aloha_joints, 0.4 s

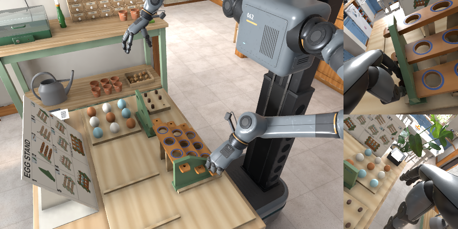R joints 7 138 -41 118 -28 13 154, 469 -416 288, 0 0 -100, 100 0 0, 96, tips 17 -13 122, 29 106 123, 6 107 125, -18 107 121. L joints 31 81 -79 130 7 -50 108, 442 212 69, -3 -19 -98, -98 -20 7, 0, tips 13 -35 122, 24 -57 124, 6 -45 63, -14 -43 56. Torso joints 737. Base. Camera 840 681 812, -34 -69 -63, -89 45 -2
[0.537, 1.418, -1.383, 2.263, 0.127, -0.869, 1.889, 0.00, 0.013, -0.035, 0.122, 0.024, -0.057, 0.124, 0.006, -0.045, 0.063, -0.014, -0.043, 0.056, 0.114, 2.414, -0.716, 2.057, -0.495, 0.226, 2.683, 1.00, 0.017, -0.013, 0.122, 0.029, 0.106, 0.123, 0.006, 0.107, 0.125, -0.018, 0.107, 0.121, 0.737, 0.000, 0.000, 0.000]

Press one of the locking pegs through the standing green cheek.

[0.536, 1.420, -1.384, 2.262, 0.133, -0.870, 1.886, 0.00, 0.020, -0.062, 0.111, 0.023, -0.030, 0.110, 0.006, -0.045, 0.063, -0.013, -0.043, 0.056, 0.111, 2.417, -0.711, 2.056, -0.494, 0.227, 2.686, 1.00, 0.017, -0.013, 0.122, 0.029, 0.106, 0.124, 0.006, 0.107, 0.125, -0.018, 0.107, 0.121, 0.737, 0.000, 0.000, 0.000]
